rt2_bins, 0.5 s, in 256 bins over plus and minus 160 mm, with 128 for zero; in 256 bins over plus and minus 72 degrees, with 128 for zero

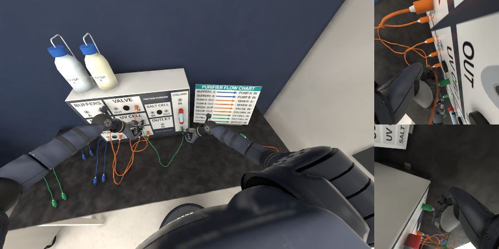R 552 -201 92, 63 76 -18, -9 -15 -98, 0, tips 17 37 107, 19 51 108, 7 45 63, -10 43 56, -22 42 51. L 614 -4 204, 17 -93 -33, -3 -34 94, 0, tips 17 -37 106, 20 -52 108, 7 -45 63, -10 -42 56, -22 -41 51. Base. Head -26 52. Camera 119 -33 762, 56 -27 -78, -44 -90 0

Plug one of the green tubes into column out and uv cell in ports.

0 121 120 129 128 128 128 198 127 108 132 125 152 131 128 127 136 128 126 135 128 127 134 127 135 130 128 128 128 199 126 147 132 125 105 131 128 129 137 128 128 132 127 129 132 128 128 128 128 128
